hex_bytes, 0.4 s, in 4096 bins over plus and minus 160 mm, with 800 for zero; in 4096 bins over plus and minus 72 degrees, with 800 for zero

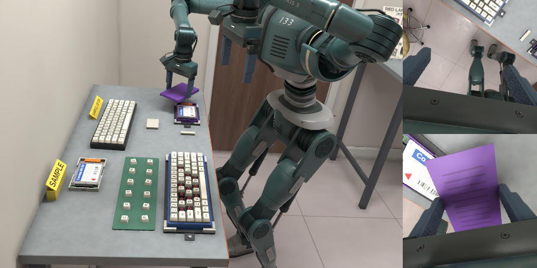R -28 598 1331, -4 100 2, -84 -5 54, 81. L 118 340 919, 0 100 0, -39 0 92, 110. Base. Camera 667, 5 50 86, 100 -9 0

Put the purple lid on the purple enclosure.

A6A66783B7EB8274B14DA800800800800800800000800800800
